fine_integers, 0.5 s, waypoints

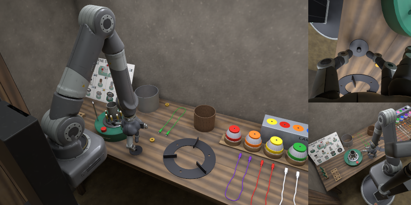R 376 -20 858, 0 0 -100, 93 37 0, 40, tips 0 -33 176, 30 125 157, 0 30 178, -30 125 157. Base. Camera -260 -678 1764, 64 50 -58, 57 -82 -8
37613,-1977,85823,17643,25981,34,3956,0,-3274,17594,3034,12480,15682,0,3012,17810,-3034,12508,15652,0,0,0

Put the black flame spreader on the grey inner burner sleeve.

37600,-1979,83765,17639,25968,41,1503,0,-2074,17594,3034,12523,15704,0,1812,17810,-3034,12533,15620,1,0,1
